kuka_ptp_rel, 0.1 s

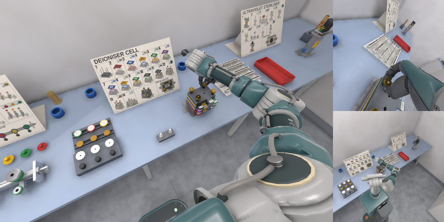R joints 40 55 -44 81 27 -93 100, 547 -477 133, 1 -1 -100, 10 -100 1, 15, tips 14 32 124, 24 59 125, 8 64 126, -10 43 56, -22 42 51. Torso joints 804. Base. Head -27 55. Camera 121 -39 714, 51 -26 -82, -45 -89 0

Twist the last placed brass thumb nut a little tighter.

PTP_REL {A1 0.32, A2 -0.52, A3 0.15, A4 -0.68, A5 -0.05, A6 -0.91, A7 0.70}
GRIP(0.2)
